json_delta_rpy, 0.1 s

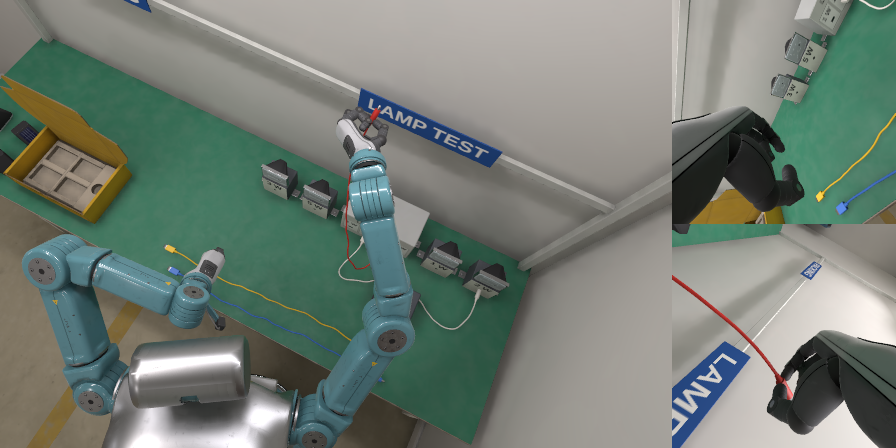R 735 -245 559, 87 -42 -27, 44 90 0, 1, tips 18 35 107, 19 57 108, 6 45 64. L 450 93 221, 12 42 -90, -96 27 0, 12, tips 17 -28 106, 18 -66 108, 6 -44 74. Base. Camera 213 -204 1289, 36 0 -93, 16 -99 6

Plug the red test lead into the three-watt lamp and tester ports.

{"right": {"grip": 0.00}, "left": {"grip": 0.13}, "base": {"forward": -0.1, "left": 0.1, "turn_left": -0.1}}
